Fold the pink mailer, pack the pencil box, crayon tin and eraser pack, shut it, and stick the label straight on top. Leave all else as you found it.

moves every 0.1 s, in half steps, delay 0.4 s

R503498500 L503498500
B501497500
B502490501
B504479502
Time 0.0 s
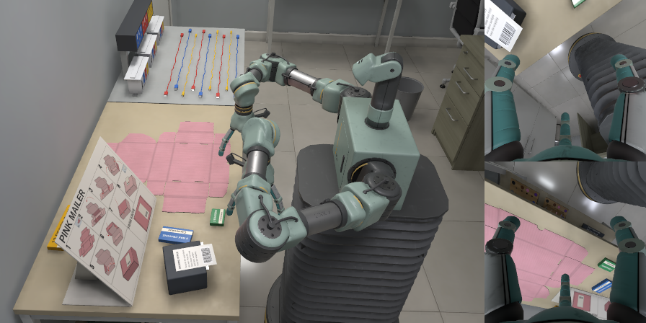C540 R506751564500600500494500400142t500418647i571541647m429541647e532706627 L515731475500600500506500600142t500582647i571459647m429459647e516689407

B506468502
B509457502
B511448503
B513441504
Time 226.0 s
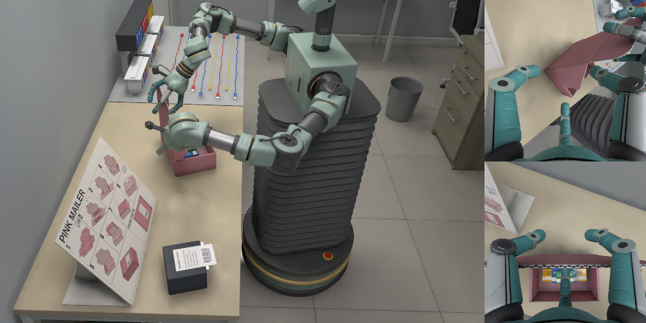C540 R432724583438575478505532595070t500457647i537521647m463522646e473675666 L450727539475568569477427564086t500550647i544474647m456475647e535698491

R504524508494502515500i499501500m502497501e560408425
R500534510498502506500i498501500m502497501e537456443
R502542511500502500500t500502500i496500500e514490461
R502546511502502497500t500507499i490498499m505496499e500508476
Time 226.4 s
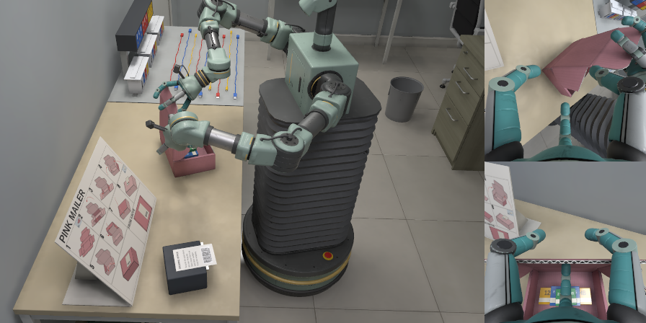C540 R437723584417547468491544589072t500457647i538521647m462524646e476668667 L450726539475568569477427564086t500550647i544474647m456475647e535698491

R501538508502502494500t500509499i488496498m508496498
R500522507t500508499i489496498m509495498
Rt500504499i495499499m504498499
R508492506501502498500t500501500i499502500m499501500
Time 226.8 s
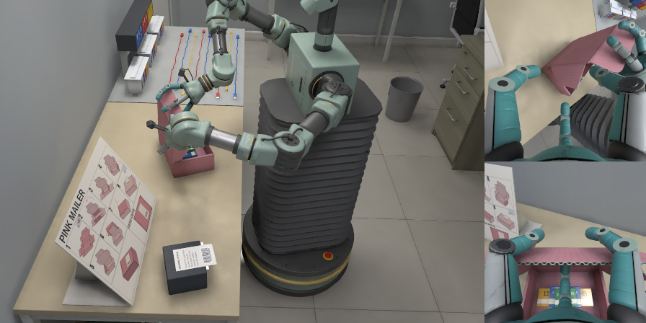C540 R438727584416543467489545589071t500456647i539520646m463521647e484655657 L451726539474568569477427564086t500550647i544474647m456475647e534698491

R516472509504502495500t500498501i503503501m496503501
R529448514506502485500t500497501m495503501
R544428522510502475500i503502501m496502501
R555402523509500474500t500498500
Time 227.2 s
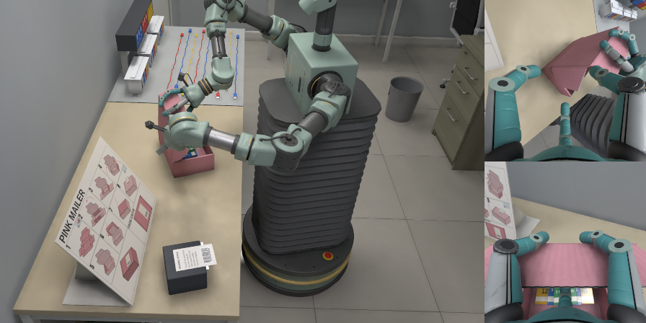C540 R438731585417546468491545589054t500463645i530516645m471517645e484656656 L450727539475568569477427564086t500550647i544474647m456475647e534698491

R560382523t500497500i504503501m496502500e557418554
R537370514e556428546
R505372504499500502500e548444532
R454392492
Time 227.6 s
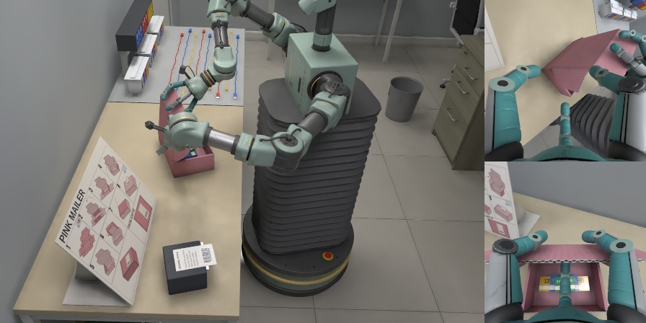C540 R443723587421554471495542591062t500460646i534519646m466520646e487650659 L450727539475568569477427564086t500550647i544474647m456475647e535698491

R413418484
R406448486
R431472492
R468486499
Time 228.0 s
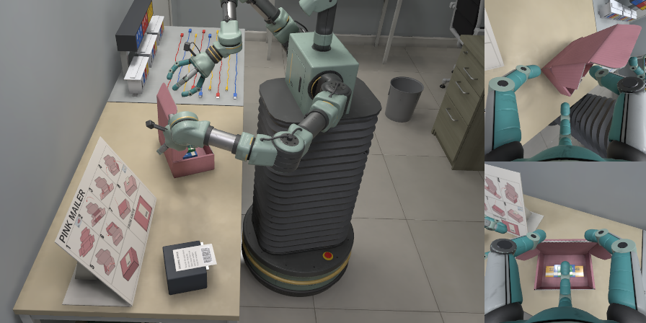C540 R448703589424558471497541591069t500458646i537521647m463521646e496637668 L450726539474568569477427564086t500550647i544474647m456475647e535698491

hold
hold
hold
hold
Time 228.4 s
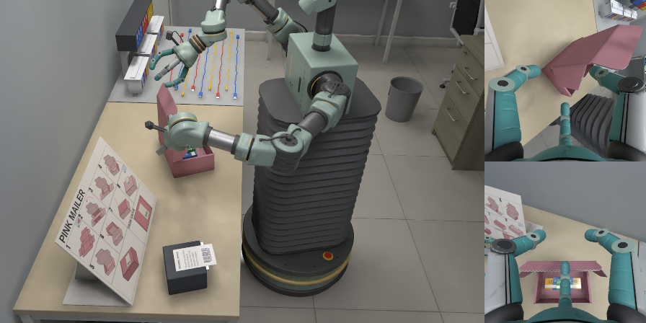C540 R435695586424558471497541591069t500457646i537521647m463521646e495638669 L450727539475568569477427564086t500550647i544474647m456475647e535698491

hold
hold
hold
hold
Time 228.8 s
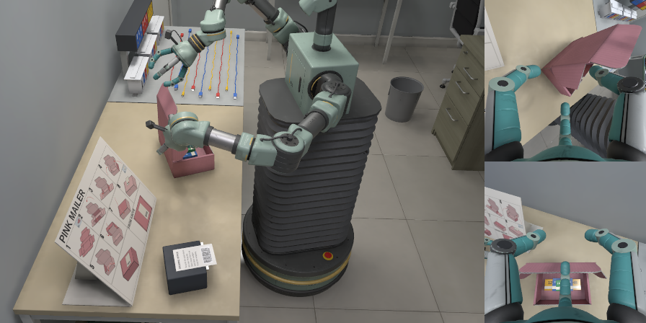C540 R434695586423558471497541591069t500457646i537521647m463521646e495639669 L450726539474568569477427564086t500550647i544474647m456475647e535698491

R502496504
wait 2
R501518498t500494500i505503500m495503500
R501534496500498500500t500492500i507504500m493504500
R501536496t500493500
R503522500
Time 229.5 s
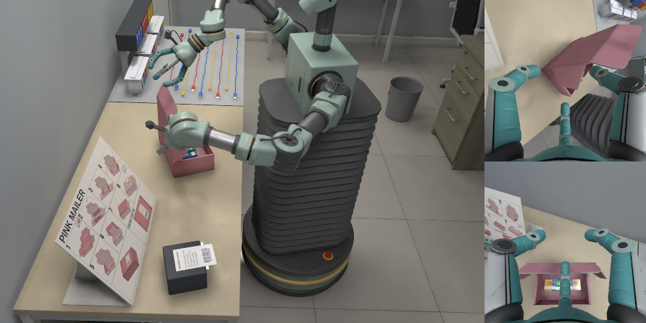C540 R434695586423558471497541591069t500457646i537521647m463521646e495639669 L450727539475568569477427564086t500550647i544474647m456475647e535698491

R515518506
R531526512
R540538517
R537550517m497501501
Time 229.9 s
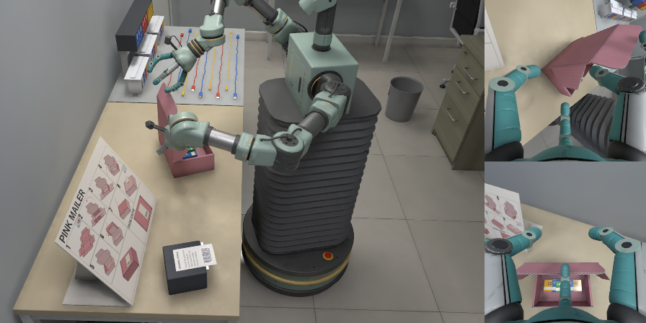C540 R434699585424558471496541591084t500450646i543525647m457525646e493641668 L450727539475568569477427564086t500550647i544474647m456475647e535698491

R531558515m495502501
R525564513m494503501e485520484
R519568509m492504501
R511568505
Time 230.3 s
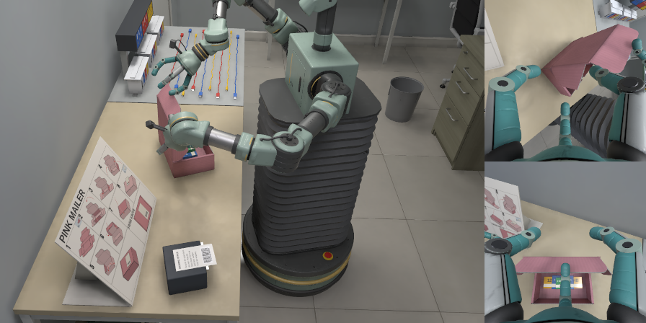C540 R439704587424558471496541591082t500449646i544525647m460524646e493641668 L450726539474568569477427564086t500550647i544474647m456475647e535698491

R502566501m493504500
R493560500m493503500
R491544499
R494520501m492504500
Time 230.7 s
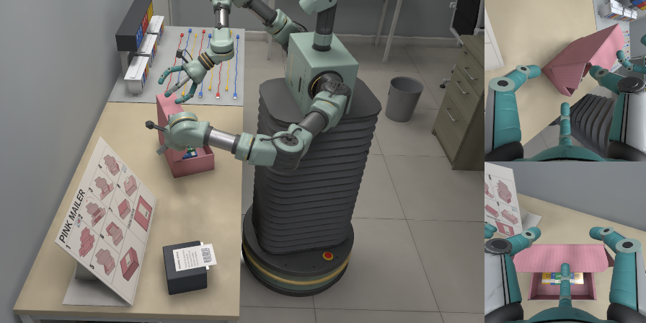C540 R442713589424558471496541591084t500449646i544525647m458525647e491643667 L450727539475568569477427564086t500550647i544474647m456475647e535698491

R504482505m491504500
R510448507m492504500
R506414505e533456519
R500400510500498497500m496503500
